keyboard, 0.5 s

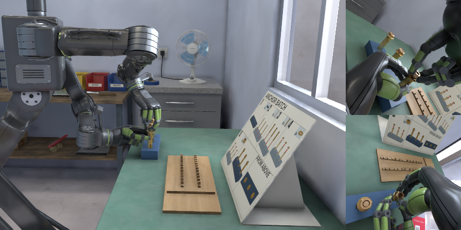R -78 325 1197, -3 100 -1, 77 2 -63, 10, tips 13 33 124, 25 59 125, 7 56 125, -10 40 61, -21 39 55. L -83 362 1201, 97 14 -20, -21 0 -98, 12, tips 16 -32 124, 23 -59 126, 7 -59 125, -10 -43 56, -22 -42 51. Base. Camera 441, 0 23 97, 100 -2 0

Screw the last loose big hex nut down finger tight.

R> d2 w2 k1 e56 l1 x10 ring 0 1 -4 little -1 0 -2 L> x12
